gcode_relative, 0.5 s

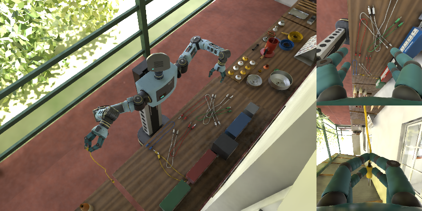R 220 -693 1477, 26 -95 -17, 96 27 0, 0, tips 19 -4 131, 19 5 132, -19 13 131, -19 -12 131. L 299 410 1136, 4 -25 -97, 98 17 0, 88, tips 19 52 131, 19 -52 131, -19 -52 131, -19 52 131. Base. Camera 824 -714 2594, -40 35 -85, 71 70 -5

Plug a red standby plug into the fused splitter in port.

T2 G91 G1 X0.0 Y0.0 Z0.0 A0.0 B0.0 C0.0 S88.3
